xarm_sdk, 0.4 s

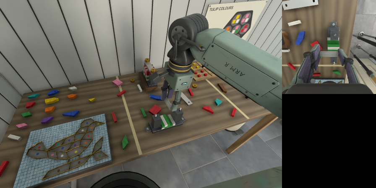R 505 -225 130, 1 0 -100, -100 0 -1, 49. Base. Camera 233 -25 486, 67 -21 -71, -30 -95 0
arm.set_servo_cartesian([505.1, -224.8, 129.5, -179.2, -0.1, -90.3])
arm.set_gripper_position(346)
base.move(0.0, 0.0, 0.0)

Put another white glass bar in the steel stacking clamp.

arm.set_servo_cartesian([487.5, -232.1, 128.6, -179.8, 0.0, -90.1])
arm.set_gripper_position(306)
base.move(-0.1, -0.1, 0.0)
